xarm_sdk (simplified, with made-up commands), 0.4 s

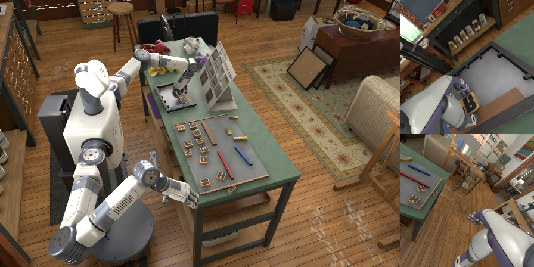R 402 -381 270, 0 0 -100, 100 0 0, 96, tips 15 -12 123, 21 106 124, 4 106 125, -13 107 122, -28 104 102. L 433 597 33, 15 4 -99, 93 34 15, 46, tips 14 -16 124, 24 -77 126, 6 -77 125, -10 -40 63, -22 -39 57. Base. Camera 403 -1016 1249, 7 71 -70, 100 -7 3
right.set_servo_cartesian([402.2, -381.3, 269.6, 180.0, 0.0, 90.0])
right.set_gripper_position(850)
right.move_thumb(14.9, -12.1, 123.1)
right.move_index(21.1, 105.7, 124.2)
right.move_middle(4.0, 106.3, 125.3)
right.move_ring(-12.5, 106.7, 121.6)
right.move_little(-28.1, 104.4, 102.2)
left.set_servo_cartesian([433.2, 597.3, 33.1, 171.1, 0.5, 110.1])
left.set_gripper_position(410)
left.move_thumb(14.5, -16.0, 124.4)
left.move_index(24.0, -77.5, 125.6)
left.move_middle(6.2, -77.1, 125.2)
left.move_ring(-10.1, -40.2, 62.9)
left.move_little(-21.7, -39.2, 57.0)
base.move(0.0, 0.0, 0.0)

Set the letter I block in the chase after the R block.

right.set_servo_cartesian([402.5, -381.3, 269.5, 180.0, 0.0, 90.0])
left.set_servo_cartesian([441.3, 569.7, 77.1, 171.2, 0.5, 101.0])
left.set_gripper_position(316)
left.move_thumb(15.5, -25.0, 123.4)
left.move_index(23.0, -72.5, 124.6)
left.move_middle(6.3, -73.1, 124.2)
left.move_ring(-10.1, -41.2, 64.3)
left.move_little(-20.7, -39.2, 58.1)
